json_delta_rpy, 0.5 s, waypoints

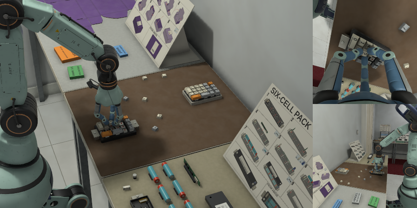R 270 -47 46, 0 -1 -100, 100 -2 0, 13, tips 0 -14 146, 13 7 147, -14 7 146. Base. Camera -119 -1418 1199, 30 74 -61, 93 -37 1

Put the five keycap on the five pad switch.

{"arm": {"position": {"x": 0.0, "y": -0.3, "z": -0.4}, "grip": 0.17, "thumb": {"thumb_x": 0.0, "thumb_y": -5.4, "thumb_z": -0.1}, "index": {"index_x": 4.8, "index_y": 2.6, "index_z": 0.2}, "middle": {"middle_x": -4.8, "middle_y": 2.4, "middle_z": 0.3}}, "base": {"forward": -0.1, "left": 0.0, "turn_left": 0.0}}
